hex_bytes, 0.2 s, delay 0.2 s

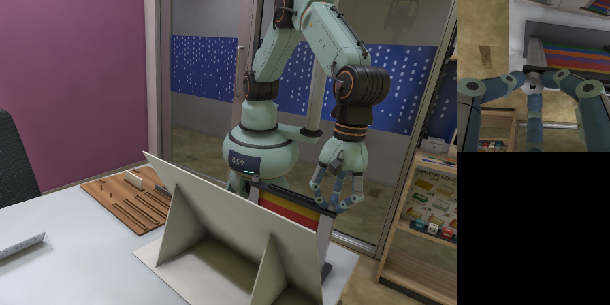R 249 292 525, 0 100 1, -48 -1 88, 17, tips 0 -19 146, 14 9 146, -12 8 146. Base. Camera 491, 2 34 94, 100 -7 0

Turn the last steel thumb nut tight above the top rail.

800800800800800800DC08007638368D087585D75888285B800800800
